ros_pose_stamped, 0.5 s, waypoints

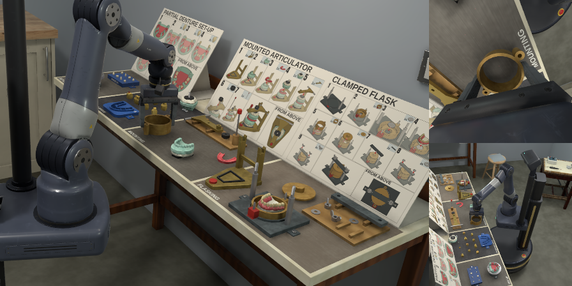R 342 304 37, 0 0 -100, -99 -13 0, 89. Base. Camera 77 -1269 690, 26 88 -41, 97 -24 10
pose: {position: {x: 0.3422, y: 0.3043, z: 0.0371}, orientation: {x: 0.751, y: -0.660, z: 0.000, w: 0.001}}
gripper: {position: 0.0892}
base: {forward: 0.0000, left: 0.0000, turn_left: 0.000}

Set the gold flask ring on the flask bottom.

pose: {position: {x: 0.3437, y: 0.3022, z: 0.0748}, orientation: {x: 0.750, y: -0.662, z: 0.000, w: 0.001}}
gripper: {position: 0.0794}
base: {forward: 0.0001, left: 0.0001, turn_left: 0.000}
